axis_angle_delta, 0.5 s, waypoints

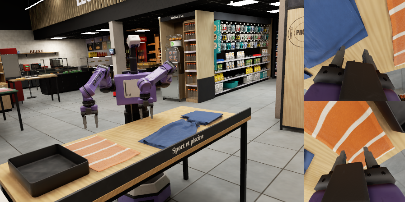R 655 -317 955, 6 0 -100, 1 -100 0, 56. L 581 26 955, 0 0 -100, -3 -100 0, 56. Base. Camera 2048 -116 1361, -97 12 -20, 14 99 -7

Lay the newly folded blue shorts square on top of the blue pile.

right position: -2.4 6.6 -0.1; rotation: -0.01 0.23 0.97 5.5; gripper: 5.9
left position: 1.3 4.3 -0.1; rotation: 0.00 0.00 -1.00 20.1; gripper: 5.9
base: 0.0 0.0 0.0
